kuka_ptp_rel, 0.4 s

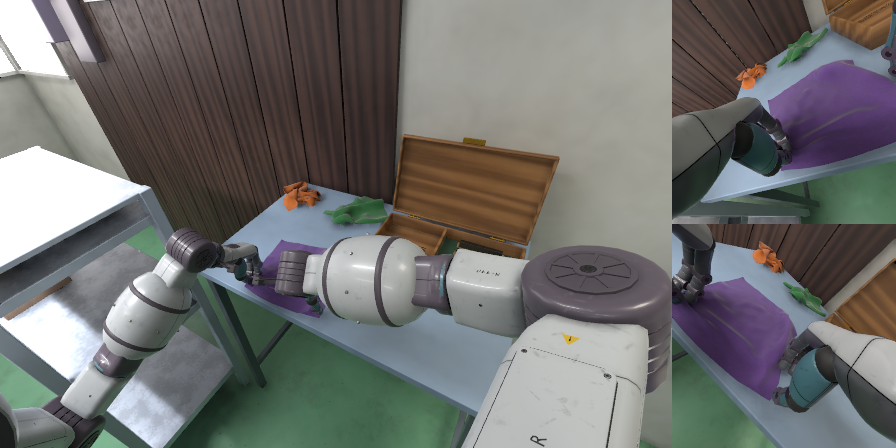R joints 113 15 -111 107 -136 68 -90, 651 149 884, 1 -5 -100, 96 28 -1, 34, tips 22 30 153, 30 85 155, 6 85 154. L joints 27 29 6 122 21 -89 20, 623 387 870, 1 -1 -100, -98 -21 -1, 0, tips 24 -53 151, 32 -70 155, 6 -63 152. Torso joints 476. Base. Camera 239 -205 1554, 65 45 -61, 52 -85 -8

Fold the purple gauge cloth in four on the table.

R: PTP_REL {A1 0.16, A2 0.42, A3 0.09, A4 0.08, A5 0.10, A6 -2.86, A7 -2.69}
R: GRIP(34.0)
